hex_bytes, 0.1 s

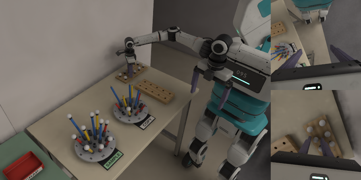R -42 951 1295, 0 100 1, -24 0 97, 42. L 305 632 682, 0 100 0, 66 0 -75, 128. Base. Camera 988, 0 65 76, 100 0 0

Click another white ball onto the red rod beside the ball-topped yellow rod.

800800800800800800AB6800800800800800800000800800800
